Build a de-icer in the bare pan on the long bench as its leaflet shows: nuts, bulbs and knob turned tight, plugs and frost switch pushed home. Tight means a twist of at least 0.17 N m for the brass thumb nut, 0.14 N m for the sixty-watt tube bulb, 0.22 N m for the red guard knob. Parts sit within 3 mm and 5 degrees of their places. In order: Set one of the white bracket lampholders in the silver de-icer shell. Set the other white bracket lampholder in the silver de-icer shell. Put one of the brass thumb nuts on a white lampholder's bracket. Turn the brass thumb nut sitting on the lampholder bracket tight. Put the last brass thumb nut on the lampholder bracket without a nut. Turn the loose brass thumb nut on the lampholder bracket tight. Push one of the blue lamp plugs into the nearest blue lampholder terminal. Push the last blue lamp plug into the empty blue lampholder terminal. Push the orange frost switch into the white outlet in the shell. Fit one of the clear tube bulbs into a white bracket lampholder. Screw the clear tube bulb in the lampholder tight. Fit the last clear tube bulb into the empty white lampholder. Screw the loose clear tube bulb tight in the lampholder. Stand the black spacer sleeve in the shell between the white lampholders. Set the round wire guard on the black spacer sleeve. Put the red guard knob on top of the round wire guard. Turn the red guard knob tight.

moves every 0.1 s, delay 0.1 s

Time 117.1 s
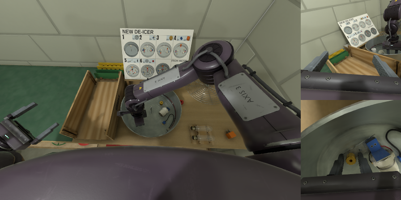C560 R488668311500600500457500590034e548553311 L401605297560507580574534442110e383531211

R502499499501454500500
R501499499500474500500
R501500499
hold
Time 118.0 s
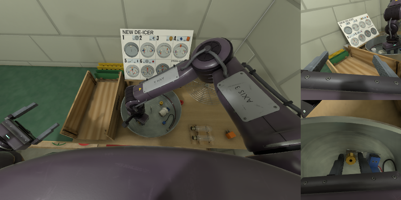C560 R489669311500600500416500555029e546552310 L401606297560507580574534442110e383532211

hold
R501500499500507500500
R500500499500528500493
R501500499500546500504
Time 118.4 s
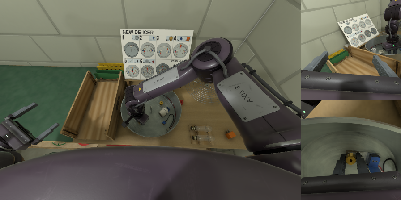C560 R489669311500600500423500563024e548554311 L401606297559507580574534442110e383532211

R501500499500552501500
R501500499500553500500
R501500499500553500500
R501500498500553500500
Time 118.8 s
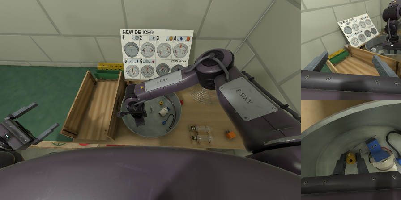C560 R488669311500600500492500600024e553562310 L401606297560507580574534442110e383532211

R501500498500553500500
R501500498500554500500
R501500498500553500500
R501500498500553500500
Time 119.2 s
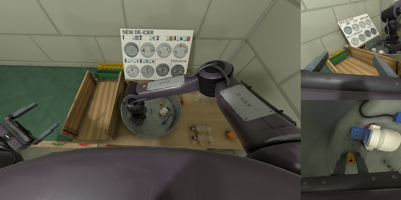C560 R488669311500600500568500574024e556570309 L401606297560507580574534442110e383532211

R501500498500553500500e503510498
R501500497500553500500e500505499
R500500497500553500500e499501500
R500500497500553500500e498500500
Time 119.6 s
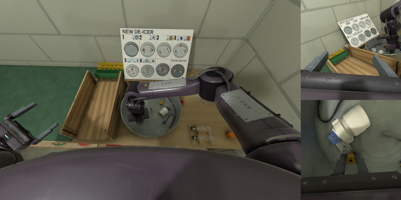C560 R489668311500600500600500501024e557573308 L401605297560507580574534442110e383531211

R500500497500553500500e498500500
R500500497500553500500e497499500
R500500497500553500500e498501499
R500500498500553500500e498499500
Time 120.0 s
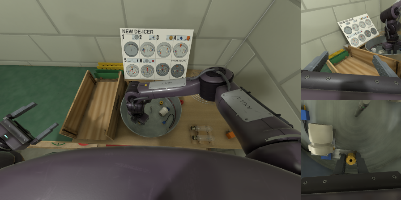C560 R489668311500600500569500427024e557573308 L401605297560507580574534442110e383531211

R500500498500553501500e498501500
R499500498500553500500e498500500
R499500498500553500500e497499500
R499500498500553501500e499502499
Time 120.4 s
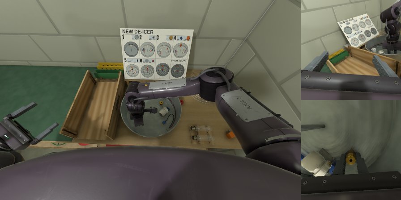C560 R489668311500600500494500400024e557572309 L401605297560507580574534442110e383531211

R499500498500553501500e499500500
R499500498500554501500e499503499
R500500499500553500500
R500500499500553500500
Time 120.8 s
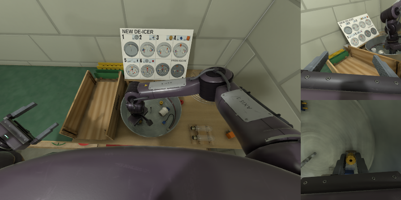C560 R489668311500600500422500437024e558575308 L401605297560507580574534442110e383531211

R500500499500553501500
R500500499500547501500
R500500499500526500500e500512495
hold
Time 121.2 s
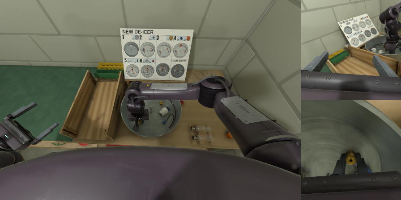C560 R489668311500600500400500504024e559581305 L401605297560507580574534442110e383531211

R500500499500501500500
hold
hold
R500500499500500500510
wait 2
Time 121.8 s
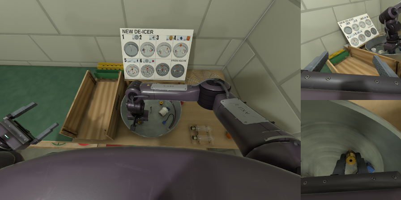C560 R488668311500600500400500507024e559582305 L401605297560507580574534442110e383531211

hold
hold
hold
R501499499500493500500
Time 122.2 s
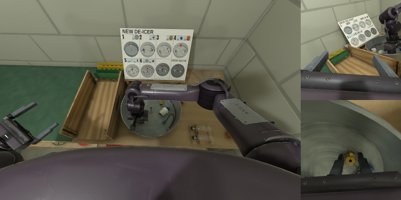C560 R488668311500600500400500507034e559582305 L401605297560507580574534442110e383531211

R502499499501472501500e496483507
R502499499501454501500
R501499499500448500500
R500499499500448500500e492484505
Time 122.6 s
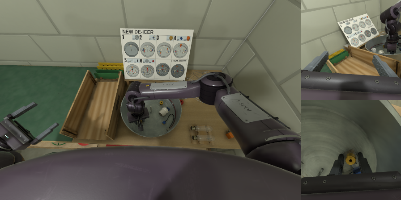C560 R488668311500600500414500450034e558575308 L401605297560507580574534442110e383531211

R501499500500448500500
R502499499500447500500
R501499499500447500500
R501499499500448500500
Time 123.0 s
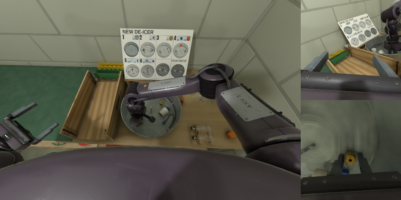C560 R488668311500600500477500403034e556568310 L401605297560507580574534442110e383531211

R501499499500448500500
R501499499501447500500
R501500499501448500500e489481502
R501500499500448500500
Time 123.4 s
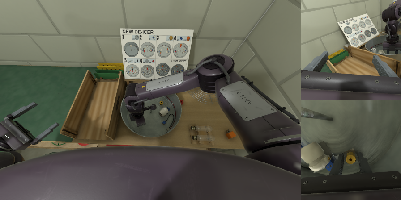C560 R488668311500600500555500416034e552560311 L401605297559507580574534442110e383531211

R501499499500447500500
R501499499500447500500e493492500
R501499499500448500500e498498499
R501499499500448500500e500501499
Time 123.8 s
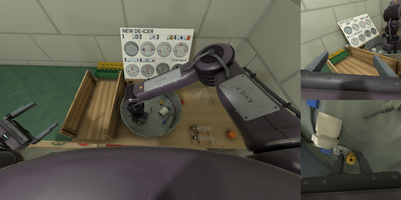C560 R489668311500600500598500483034e550556311 L401605297560507580574534442110e383531211

R501500500500447500500e499503500
R501501498500454500500
R501498499500475501500
R501498499500493501500
